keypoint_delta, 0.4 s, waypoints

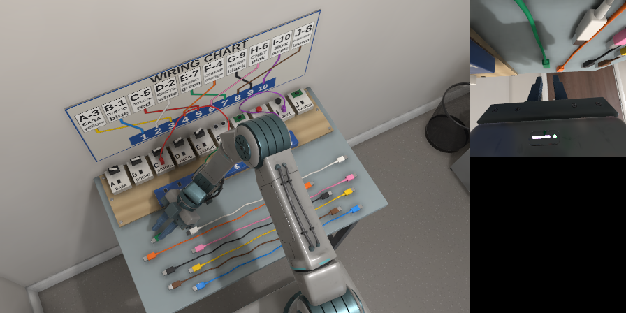R -205 1311 389, -65 58 -50, 61 -1 -79, 22. Base. Camera 1358, 1 90 43, 100 -1 0

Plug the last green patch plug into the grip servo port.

R499530501500501498501501499 B500500500
